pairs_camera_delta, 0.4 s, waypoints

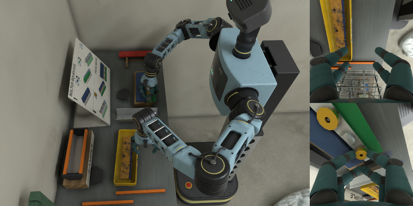R -43 -45 1364, -14 75 64, 85 43 -31, 18, tips 18 -17 130, 19 17 130, -19 6 126, -19 -5 126. L -39 189 1050, -1 61 80, 100 -3 4, 54, tips 19 35 131, 19 -35 131, -19 -35 130, -19 34 131. Base. Camera 1125, 1 -61 -80

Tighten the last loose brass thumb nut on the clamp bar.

R: position x=-3 y=+0 z=+1 rotation rx=+0.0 ry=+4.4 rz=+6.6 grip=-14 thumb thumb_x=+0 thumb_y=+10 thumb_z=-3 index index_x=+0 index_y=-15 index_z=-6 middle middle_x=+0 middle_y=-8 middle_z=-4 ring ring_x=+0 ring_y=+8 ring_z=-4 | L: position x=-1 y=+0 z=+0 thumb thumb_x=+0 thumb_y=+0 thumb_z=+0 index index_x=+0 index_y=+1 index_z=+1 middle middle_x=+0 middle_y=+0 middle_z=+0 ring ring_x=+0 ring_y=+0 ring_z=+0 | base forward=+0 left=+0 turn_left=+0.0
